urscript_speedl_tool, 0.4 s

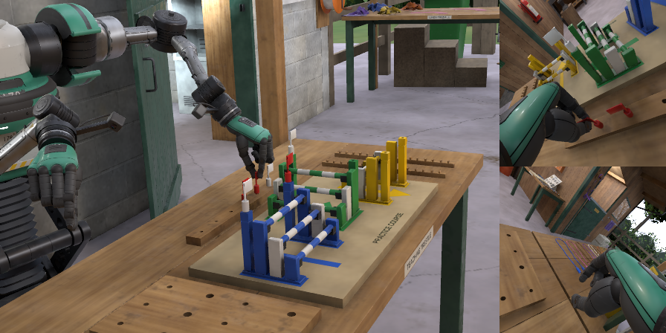R -303 373 969, 9 91 -41, 18 -42 -89, 12, tips 15 28 124, 15 66 125, 6 43 74, -10 40 66, -21 39 60. L -11 477 1482, 6 100 -4, -93 7 35, 0, tips 15 -39 125, 17 -53 126, 6 -43 74, -10 -40 66, -21 -39 59. Base. Camera 1345, -2 30 95, 100 6 0

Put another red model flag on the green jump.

speedl(in_tool([0.000, 0.000, 0.000, 0.00, 0.00, 0.00]), a=5) # right
rq_move(224) # right
set_thumb([0.000, 0.000, 0.000]) # right
set_index([0.000, 0.000, 0.000]) # right
set_middle([0.000, 0.000, 0.000]) # right
set_ring([0.000, 0.000, 0.000]) # right
set_little([0.000, 0.000, 0.000]) # right
speedl(in_tool([0.004, -0.021, -0.148, 0.00, 0.00, 0.00]), a=5) # left
rq_move(254) # left
set_thumb([0.003, -0.015, -0.007]) # left
set_index([0.004, 0.020, -0.009]) # left
set_middle([0.000, 0.000, -0.012]) # left
set_ring([0.000, 0.001, -0.013]) # left
set_little([0.002, 0.000, -0.012]) # left
set_base([0.000, 0.000, 0.000])
